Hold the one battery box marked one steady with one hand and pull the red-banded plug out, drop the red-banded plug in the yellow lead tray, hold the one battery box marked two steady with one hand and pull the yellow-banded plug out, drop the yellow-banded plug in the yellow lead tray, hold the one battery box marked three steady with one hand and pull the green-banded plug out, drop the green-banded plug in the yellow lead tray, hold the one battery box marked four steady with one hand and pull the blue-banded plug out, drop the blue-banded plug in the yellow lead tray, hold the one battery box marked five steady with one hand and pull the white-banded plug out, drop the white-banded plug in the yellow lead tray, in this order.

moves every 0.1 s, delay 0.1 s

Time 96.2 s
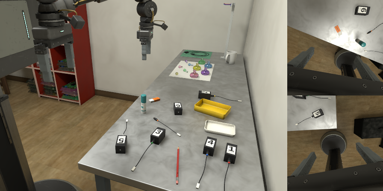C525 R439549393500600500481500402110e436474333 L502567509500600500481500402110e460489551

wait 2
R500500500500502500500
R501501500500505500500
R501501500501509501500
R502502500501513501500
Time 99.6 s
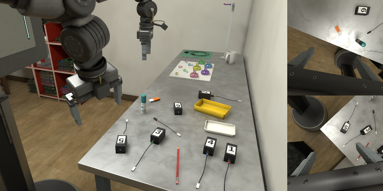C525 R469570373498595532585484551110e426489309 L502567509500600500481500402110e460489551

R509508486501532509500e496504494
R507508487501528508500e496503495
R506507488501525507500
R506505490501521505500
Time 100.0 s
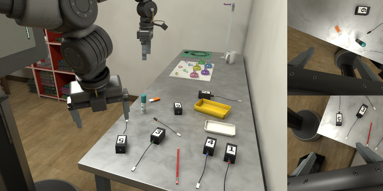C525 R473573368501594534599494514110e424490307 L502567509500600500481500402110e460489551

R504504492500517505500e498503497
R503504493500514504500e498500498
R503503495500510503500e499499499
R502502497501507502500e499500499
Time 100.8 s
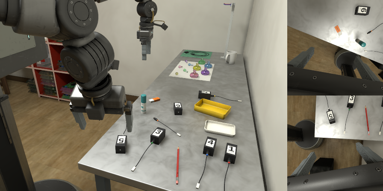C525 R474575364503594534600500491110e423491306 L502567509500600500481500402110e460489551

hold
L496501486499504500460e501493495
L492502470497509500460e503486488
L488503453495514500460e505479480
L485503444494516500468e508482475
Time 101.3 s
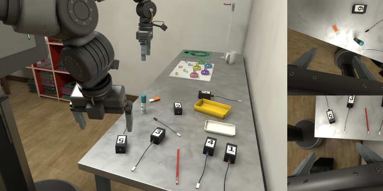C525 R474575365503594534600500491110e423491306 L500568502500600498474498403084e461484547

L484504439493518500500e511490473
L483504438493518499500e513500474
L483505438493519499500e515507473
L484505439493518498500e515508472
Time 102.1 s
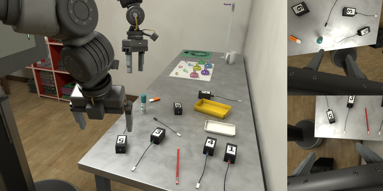C525 R474575365503594534600500491110e423491306 L488571455498598481433485428060e471485523

L484505439493518496500
L484505438492518496500e508506459
L484504438492517495500
L483504439493517495500
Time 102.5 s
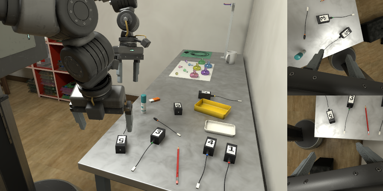C525 R474575365503594534600500491110e423491306 L482573431498596472417483447060e475487507

L484504440493517495500
L486504444493516495500
L488504453494513496500
L490502464495510496500e498503472
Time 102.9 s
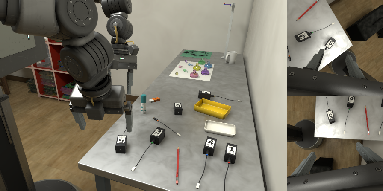C525 R474575364503594534600500491110e423491306 L475575407496593464406485470060e476492491

L494501481
L498500492
hold
hold
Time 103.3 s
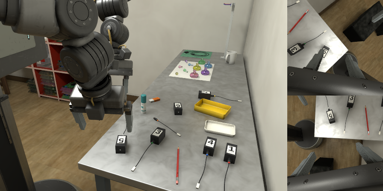C525 R474575364503594534600500491110e423491306 L474575402497593462404486475060e475491487

hold
B500500501
B500500506
B500500513
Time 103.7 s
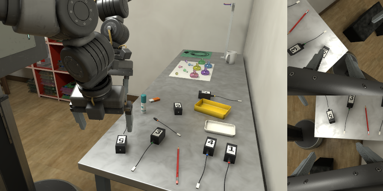C525 R474575365503594534600500491110e424491306 L474575402497592462404486475060e475491488

B500500521
R500500502 L500500502 B500500527
R500500502 L500500502 B500500534
B500500539
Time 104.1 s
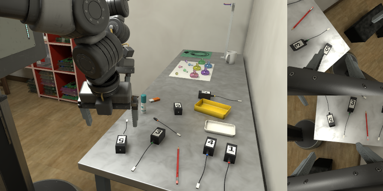C525 R479575373501594534600500498110e434491312 L476575410499592462406486468060e471491497

B500500546
R500499501 B500500551
L500500501 B500500557
B500500562
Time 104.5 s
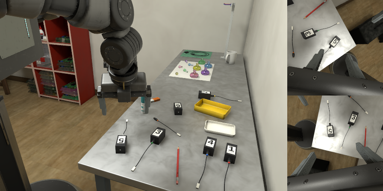C525 R487575391496594534599500512110e452491325 L479575427505592462411486456060e461491513

R500500501 B500500567
B500500572
L499499501 B500500575
B500500579
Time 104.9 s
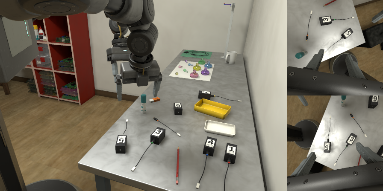C525 R494575418489594533595500531110e473491348 L479575452512592464422486439060e444492534

B500500581
R499499501 B500500583
B500500585
B500500586
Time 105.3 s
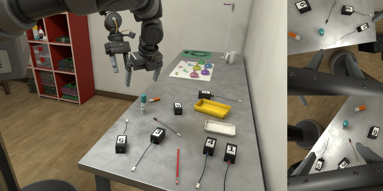C525 R495575453482594529585500553110e492491379 L472575482520592468439486422060e418491553

B500500587
B500500587
L499500500 B500500588
B500500586
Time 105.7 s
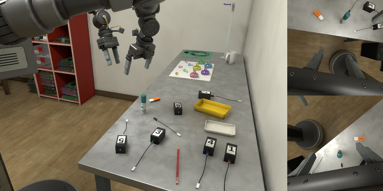C525 R487575488475594523568500573110e503491416 L458575510528592474461486409060e387491565

B500500584
R500500500 B500500583
B500500580
B500500578
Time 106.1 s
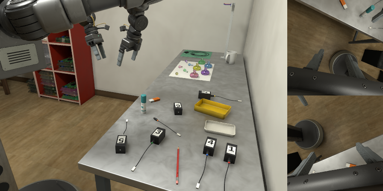C525 R471575519470594516549500587110e504491453 L437575534533592481484486402060e355491570

B500500574
B500500569
B500500565
B500500560
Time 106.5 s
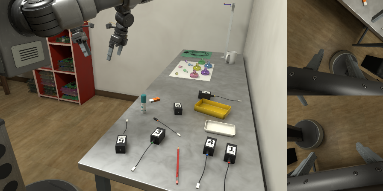C525 R452575542467594510529500596110e498491484 L415575549537592489505486401060e329492567

B500500555
R500500499 L501500500 B500500549
R501500499 B500500543
B500500536
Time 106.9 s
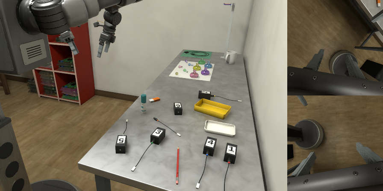C525 R434575556466594504514500599110e490491504 L397575557538592495521486403060e310492562

L501500499 B500500530
R501499499 B500500524
B500500517
R501500499 L501499499 B500500510
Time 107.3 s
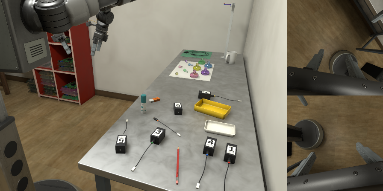C525 R425575562466594502505500600110e485491514 L387575560538592498529486405060e301492558

R501500499
B502500497
B505500490
B509500484
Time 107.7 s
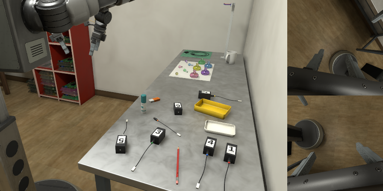C525 R424575563466594502505500600110e485491514 L387575561538592498529486405060e302491559

B512500478
R501501501 L501501501 B515500473
B518500467
R501500499 L501500500500501500500 B521499462
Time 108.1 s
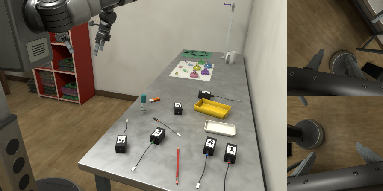C525 R433575563466594504511500599110e492491510 L396575564538592496523486404060e312492569

L501500500 B524499456
B527499452
B530499448
R501500500 B533498442
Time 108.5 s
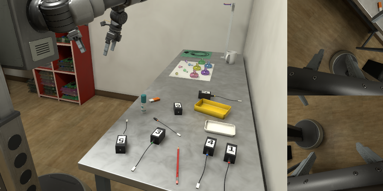C525 R451575562467594508524500597110e503491501 L414575567537592491509486401060e333492584

L501500500 B534498438
B537498433
B539497431
B541497427
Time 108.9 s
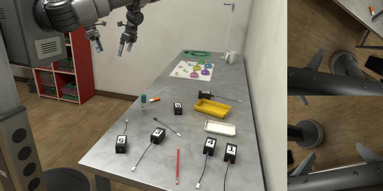C525 R476575556469594514542500591110e515491486 L440575569535592484491486401060e365492601

B543497425
B545497423
L500500499 B546496419
R501500499 B547496416
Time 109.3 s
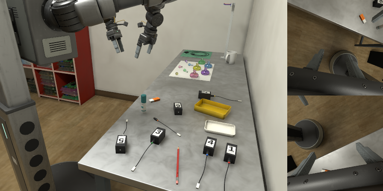C525 R503575544473594521561500579110e527491466 L472575564530592476469486406060e406492612

L501500498 B548496415
B548496415
B549496414
B550496412
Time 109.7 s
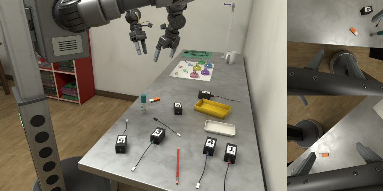C525 R530575522479594527579500561110e533491441 L505575549523592469446486417060e454492613

B549496413
B550495412
B549495414
B548496416
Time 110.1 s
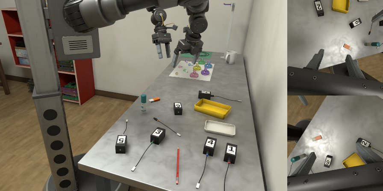C525 R552575494487594532592500538110e533491415 L534575527514592464426486434060e501492601

B547496417
B547496417
B546496419
B544496423
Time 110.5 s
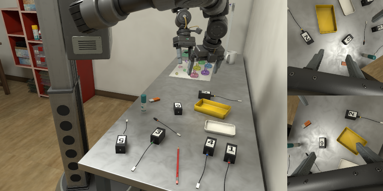C525 R564575463495594534599500514110e527491392 L555575499505592462412486454060e541492580

B543496424
B540496430
B538497434
B537497438
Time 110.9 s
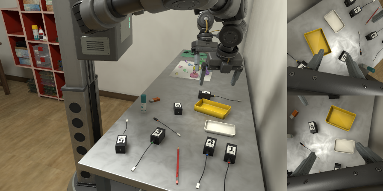C525 R569575433503594534600500492110e516491372 L568575470497592462404486475060e572492553

B534497442
R500500501 B532497445
B529498451
L499499501 B526498457
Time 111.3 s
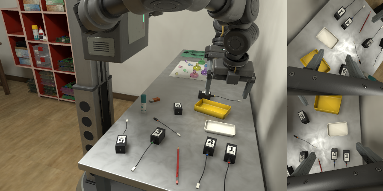C525 R567575409509594533597500474110e506491359 L573575446490592463401486493060e591492527

B523498462
B520498468
B517499472
R500500501 B514499478
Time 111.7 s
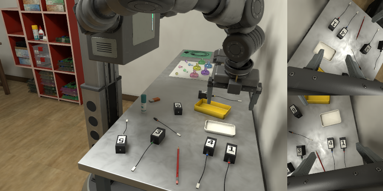C525 R564575394513594532593500463110e498491351 L575575429486592465401486504060e601492510

B511499482
R501499502 L500500502 B508499487
B505499492
hold
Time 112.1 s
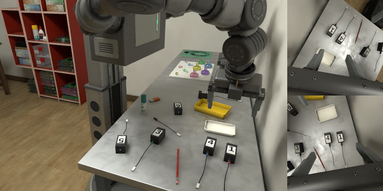C525 R563575387514594531591500459110e496491349 L575575423484592465401486509060e605492503

hold
hold
R499500500 L499499500
hold
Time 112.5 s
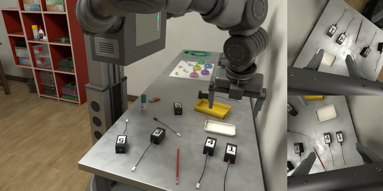C525 R563575388514594531591500458110e496491349 L575575423484592465401486509060e605492503

hold
hold
hold
R506511506501499500460 L503511500501501498500 B500500500
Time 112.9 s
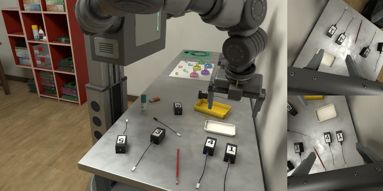C525 R563575387514594531591500458110e495491349 L575575422484592465401486509060e605492502

R513524512502498499460 L507524500503503497500
R520539519503497499460 L512539500505505495500
R525546522503496499460 L517547499505506494500
R526550524504496499460 L516550500506506494500e493524481
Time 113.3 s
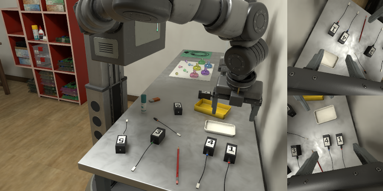C525 R568585392514593534592500461081e504500351 L578585422487594470401490513060e604498497

R524547524504496498461 L515547500505506494500e490522479
R520539520503497498500 L511538500504505495500
R515530515502498498500 L508529500503504496500
R509517508501499499500 L505516501502502497500
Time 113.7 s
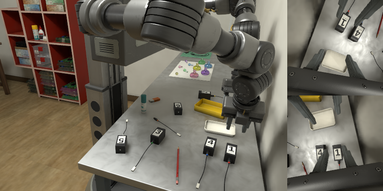C525 R577602401513591539594501466034e514512357 L583602422491597477402496520060e601506491

hold
L500501500
L500500500500500500500
L500500500
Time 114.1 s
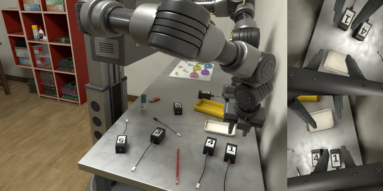C525 R578605402514591540594501466034e515514357 L584605422493597478402498522060e600507490

hold
B500500495
B500500481
B500500462
